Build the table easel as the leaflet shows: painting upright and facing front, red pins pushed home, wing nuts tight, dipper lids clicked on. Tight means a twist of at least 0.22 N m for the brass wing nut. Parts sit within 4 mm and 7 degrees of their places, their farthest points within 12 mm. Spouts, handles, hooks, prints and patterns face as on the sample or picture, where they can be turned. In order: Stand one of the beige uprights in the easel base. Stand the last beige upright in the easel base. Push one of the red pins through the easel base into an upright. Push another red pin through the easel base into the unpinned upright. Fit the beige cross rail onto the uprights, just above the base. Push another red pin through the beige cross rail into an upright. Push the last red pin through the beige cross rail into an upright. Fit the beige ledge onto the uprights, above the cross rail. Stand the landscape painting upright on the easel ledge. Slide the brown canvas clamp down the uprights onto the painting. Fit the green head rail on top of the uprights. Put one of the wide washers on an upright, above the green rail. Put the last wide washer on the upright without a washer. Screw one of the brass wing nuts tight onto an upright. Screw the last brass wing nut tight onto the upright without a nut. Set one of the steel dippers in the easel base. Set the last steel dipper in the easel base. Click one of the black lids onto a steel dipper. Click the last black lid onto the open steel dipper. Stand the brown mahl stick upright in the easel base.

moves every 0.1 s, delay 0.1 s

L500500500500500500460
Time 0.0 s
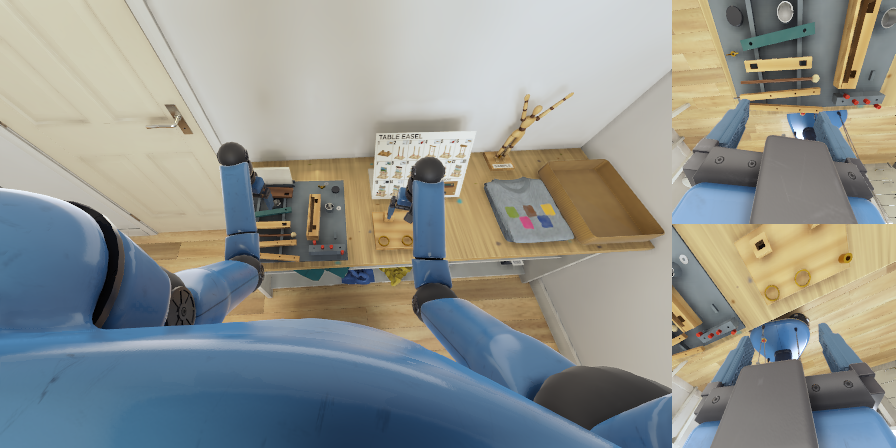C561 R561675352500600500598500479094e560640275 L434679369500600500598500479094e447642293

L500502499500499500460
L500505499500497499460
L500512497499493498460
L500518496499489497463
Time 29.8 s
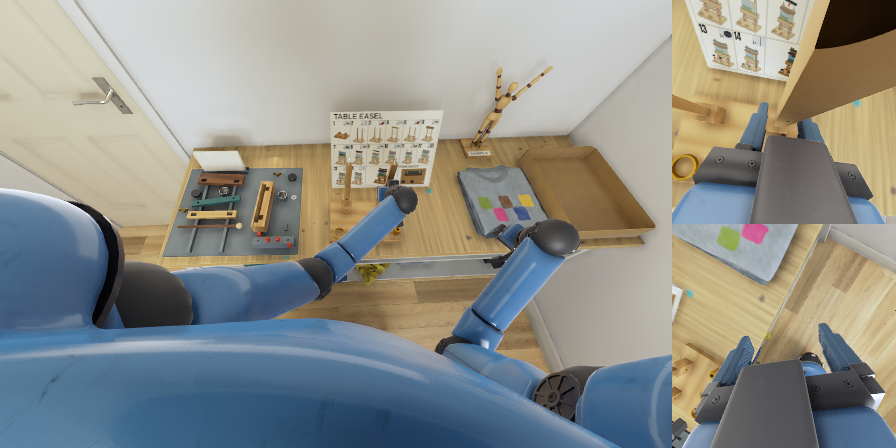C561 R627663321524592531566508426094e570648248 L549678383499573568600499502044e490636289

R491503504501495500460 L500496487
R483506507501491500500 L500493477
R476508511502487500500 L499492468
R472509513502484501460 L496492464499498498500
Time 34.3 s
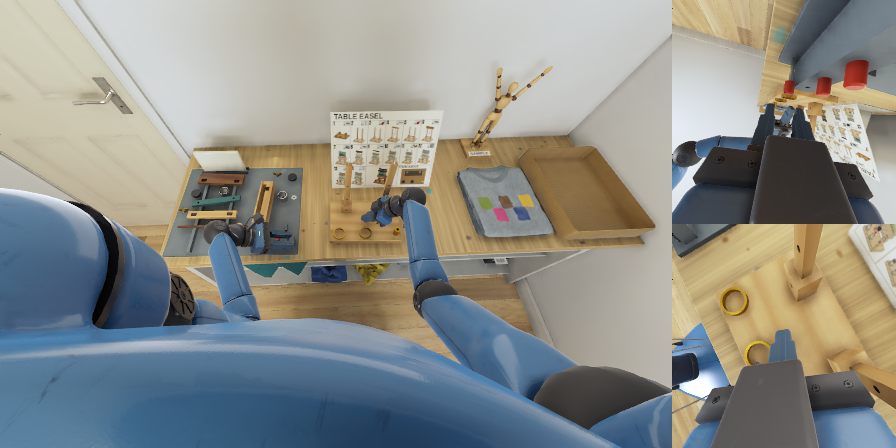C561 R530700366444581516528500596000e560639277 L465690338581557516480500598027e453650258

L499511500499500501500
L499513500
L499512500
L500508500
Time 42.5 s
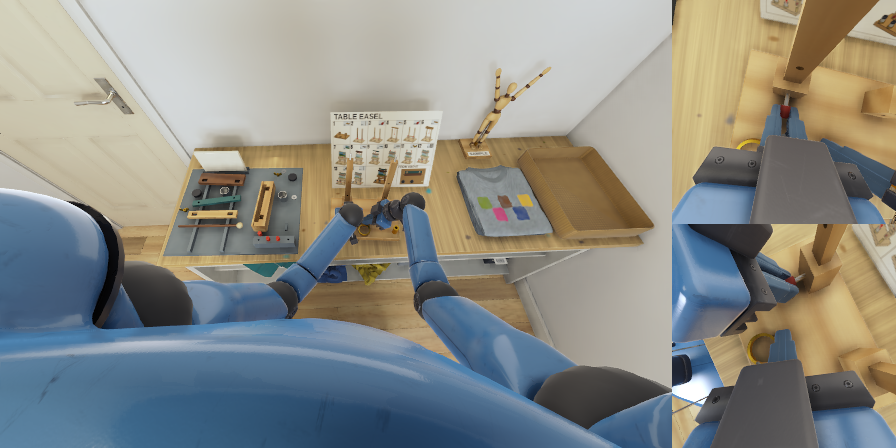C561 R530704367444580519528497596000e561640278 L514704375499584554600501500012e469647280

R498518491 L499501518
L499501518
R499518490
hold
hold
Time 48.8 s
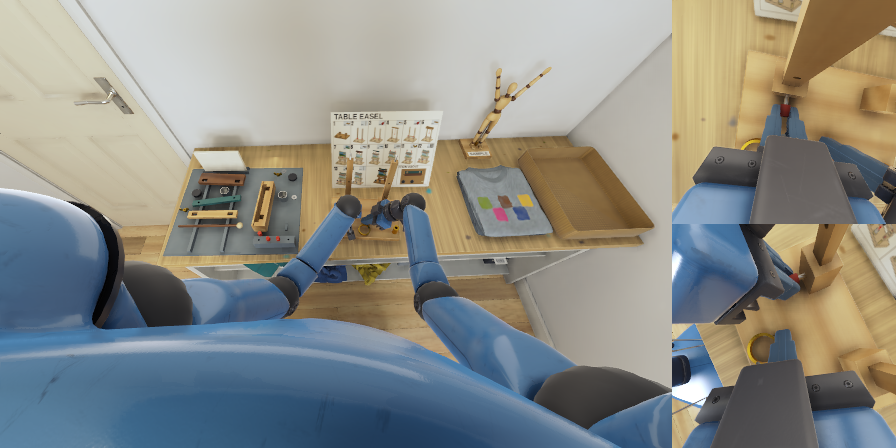C561 R531704366443580520528496596000e561640278 L514703376502588547600500495012e470645283

L501499513
hold
hold
R499516492 L501499506
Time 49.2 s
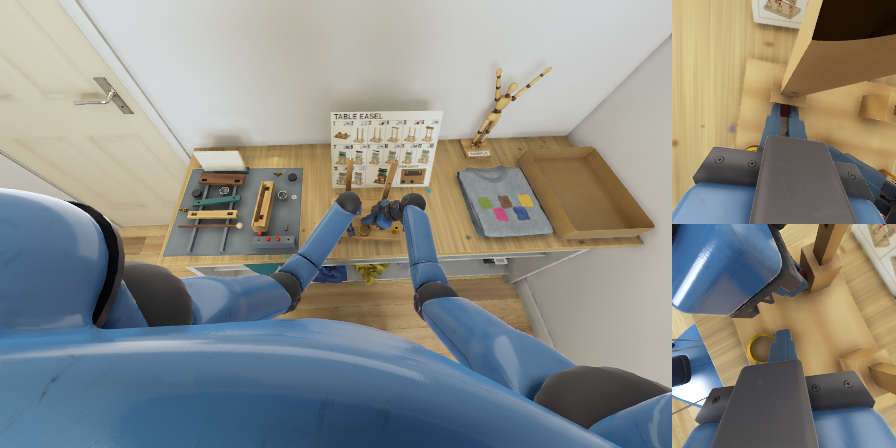C561 R530704366443580520528497596000e561640277 L514703378502589546600500495012e471645284

R499514494 L501499505502500500515
R500512496
R500511498 L501499504
R500510499 L500495500501500499500
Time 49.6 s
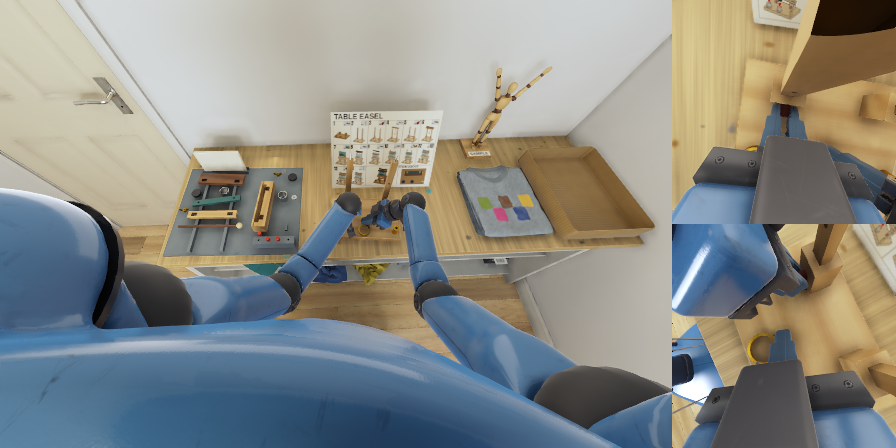C561 R530704366443580518528498596000e561639278 L514703378502589546600501495012e471645284

L500489494
L498483483500501501500
R500509499 L496478477499502503500
R500505499 L490484479496506507500
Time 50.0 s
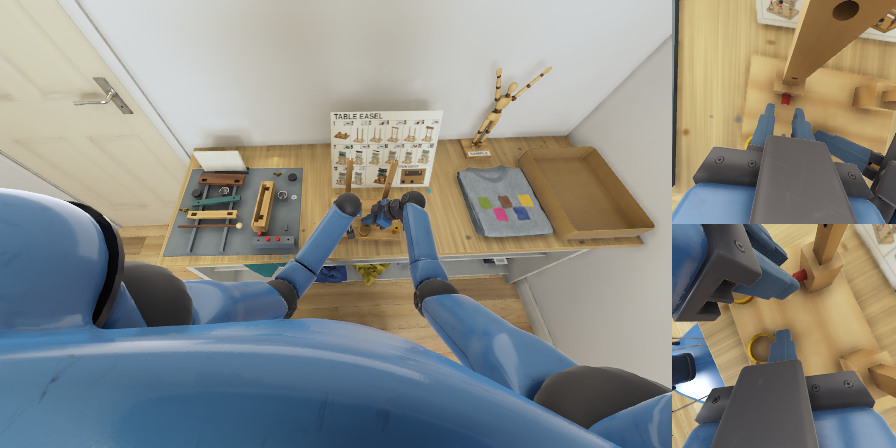C561 R530704366443581517528499596000e561639279 L514696372502588547600501494027e469646280

R500498499 L484494486493510511500
R500487499 L481501492492511512500
R503478499500501500500 L481503493492512512500
R518486500500503500500 L480502493492513512500
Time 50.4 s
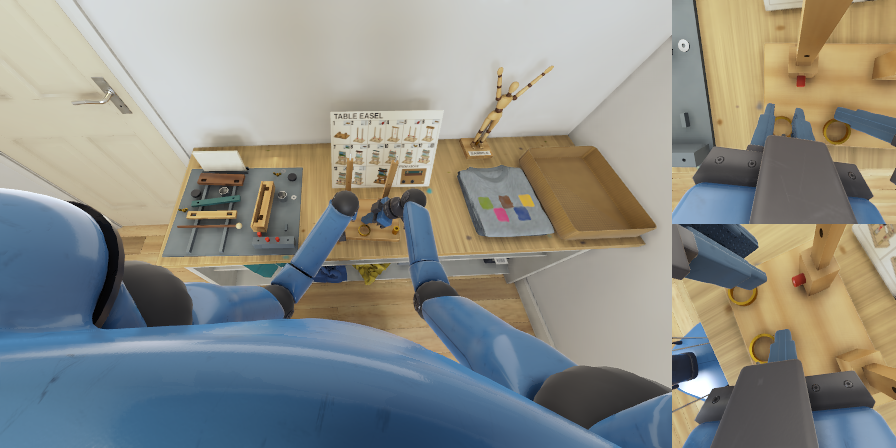C561 R530700364444581516528500596000e560640276 L507693365495592538597515479027e467647275

R534497502500505501500 L480502493493513512500
R544502505501507502500 L481502494493513512500
R548502506501508502500 L481501494492513512500
R546500505501507502500 L480500493492513512500
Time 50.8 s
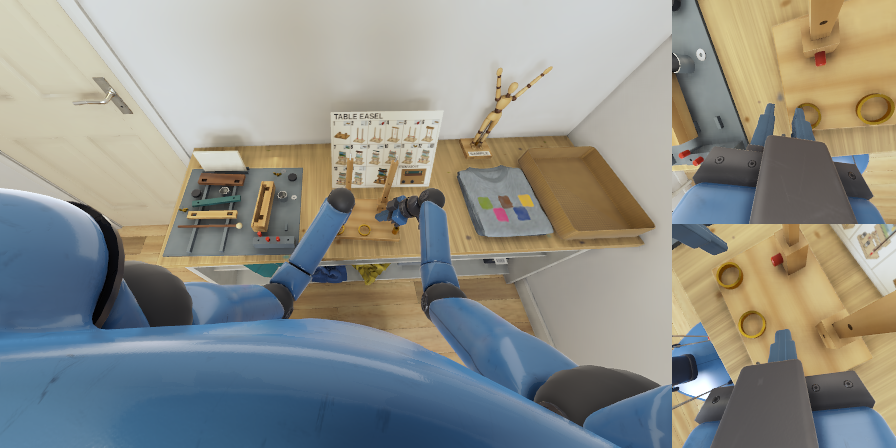C561 R543698366444580521535500594000e565640276 L499694364486594531588526460027e466647277

R539499504500506501500 L480498492493512512500
R525502502500504500500 L480498491493512512500
R512505501 L479497491493513512500
R504505500 L479497491493513512500
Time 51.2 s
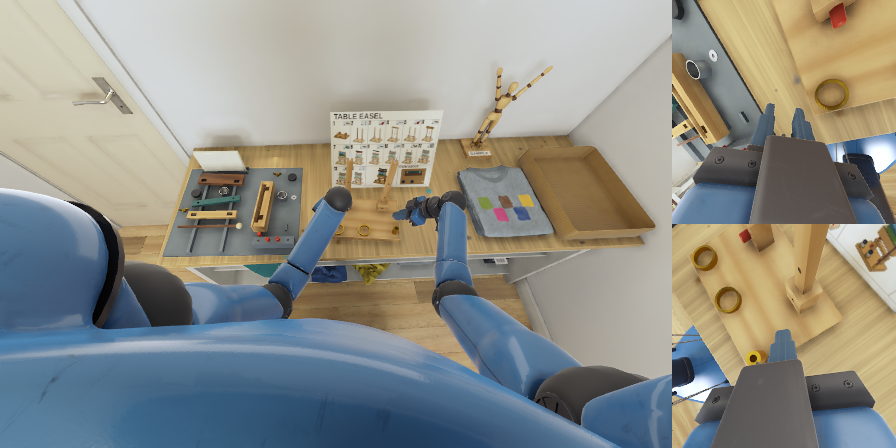C561 R560699368445579526543500590000e571639277 L489693359473593523570536438027e466647277

L480498491492512513500
L480498491492512513500
L481498491492512512500
L481498492492512512500
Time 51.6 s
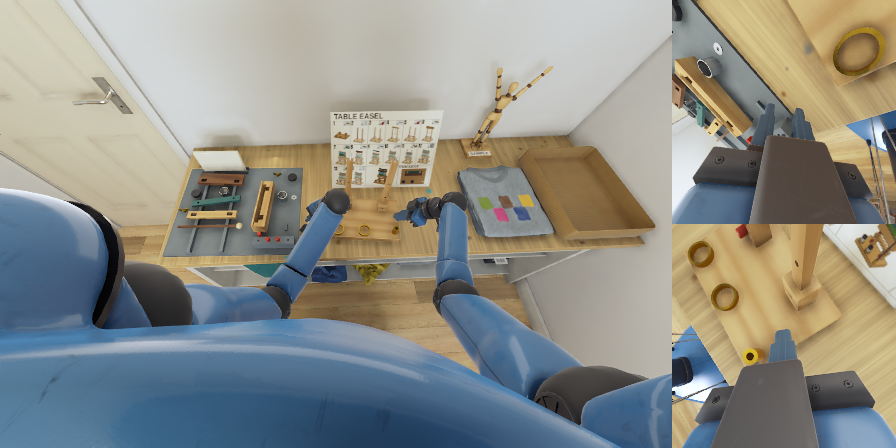C561 R561700368445579526543500590000e572638277 L480692355459589519549539422027e465648275

L480498492492512512500
L480498492491512512500
L480498493491512512500
L481498494491512512500
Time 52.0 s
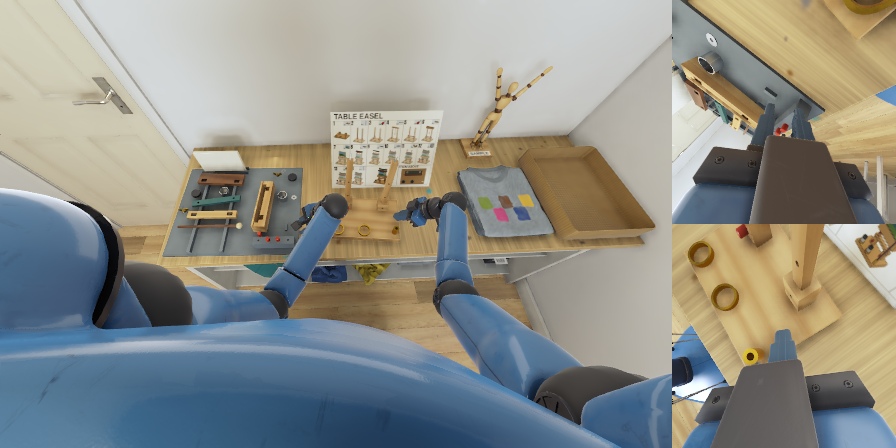C561 R561700368445579526543500590000e572638277 L473692352449584517529535411027e463648273

L481497494492512512500
L481496494492512512500
L480495494492512512500
L480494494492512512500
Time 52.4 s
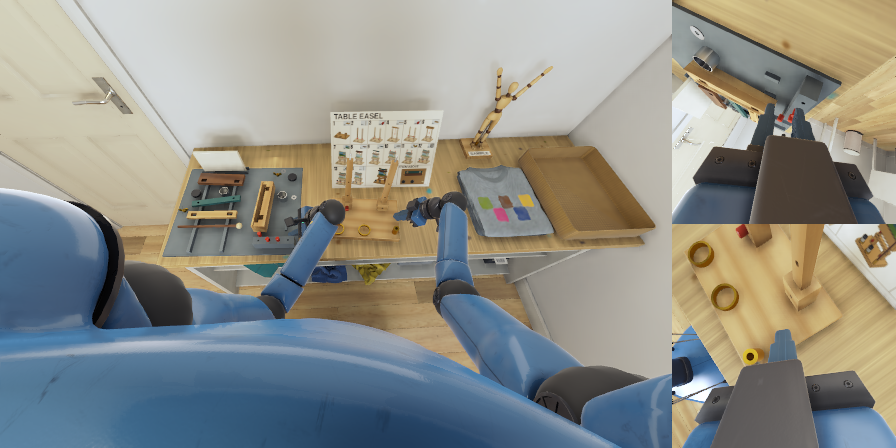C561 R561700368445579526543500590000e572638277 L463690349436575517503525403027e462649270

L481493494492512511500
L481492494492513511500
L481493494492513512500
L482497494493511512500
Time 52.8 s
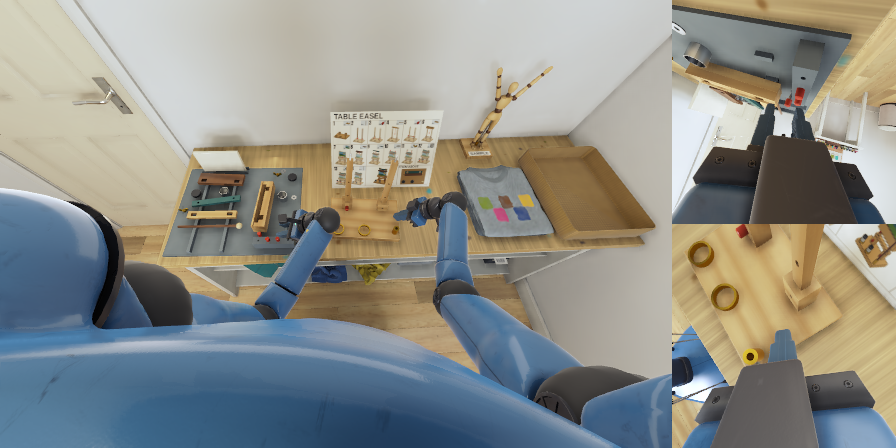C561 R561700368445579526543500590000e572638277 L454687347427565522481511402027e459650265

L484502495494509510500
L490509496496506507500
L496512498498503503500
L499508500
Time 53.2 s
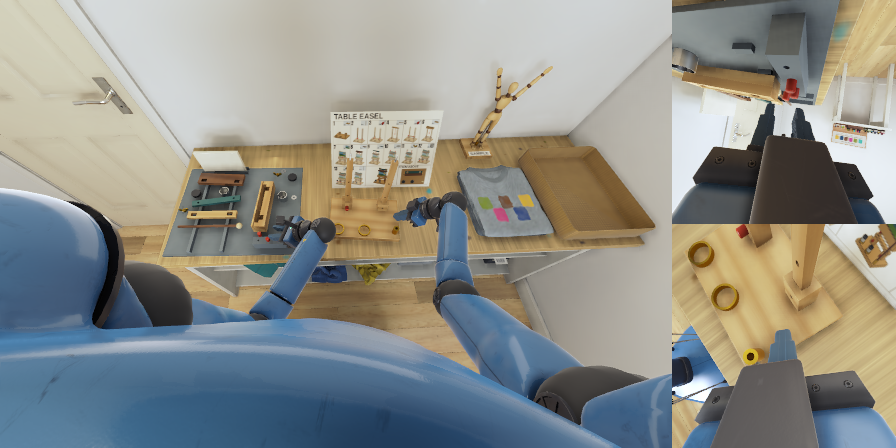C561 R561700368445579526543500590000e572638277 L449688345422558525469501405027e456650260

hold
L500500500500500500500
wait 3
L499499499
L499499498
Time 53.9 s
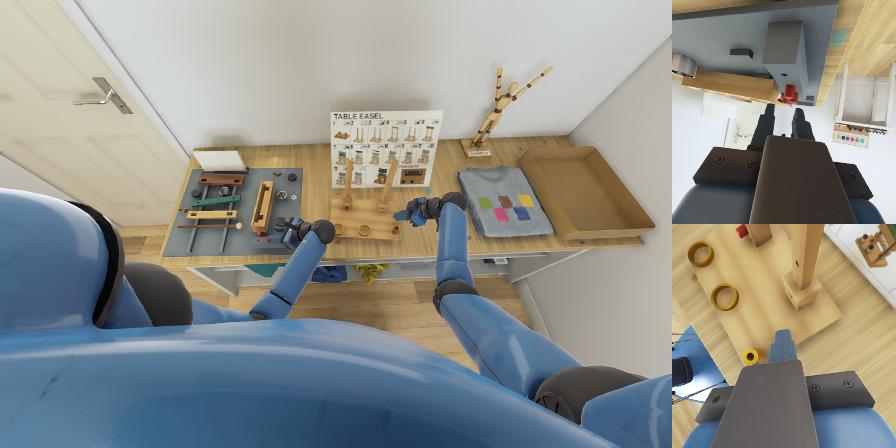C561 R561700368445579526543500590000e572638277 L448690345422557526468500405027e456650260

hold
hold
hold
L501505500
L502510499
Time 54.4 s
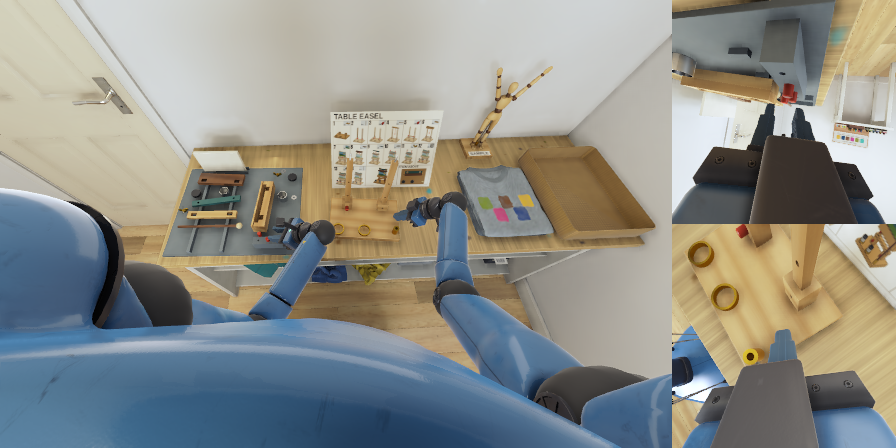C561 R561700368445579526543500590000e572638277 L448690344422557526468500405027e455650259

L501513499
L500512500
L500508500
hold
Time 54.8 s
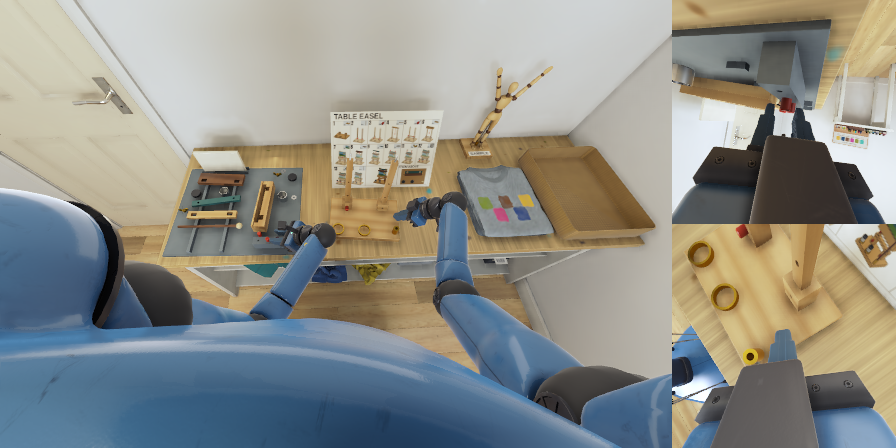C561 R561700368445579526543500590000e572638277 L449695344422557526468500405027e456650260

hold
L500500500500501500473
hold
hold
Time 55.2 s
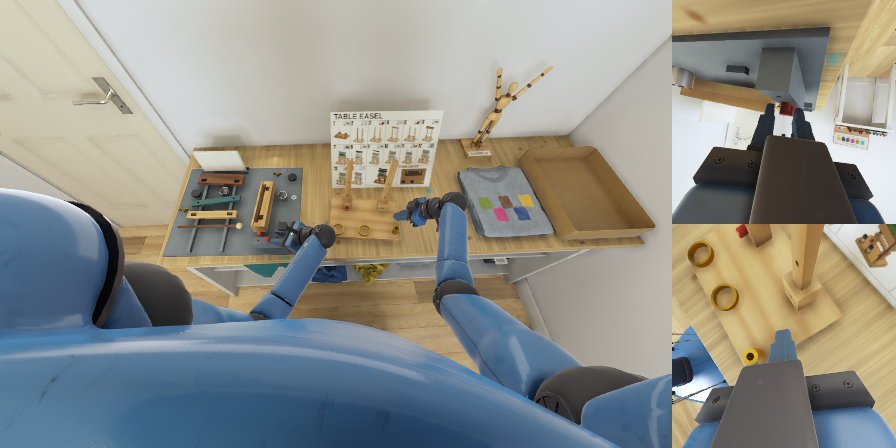C561 R561700368445579526543500590000e572638277 L449696344422557526468500405027e456650260

hold
hold
hold
L500499499
L500493499
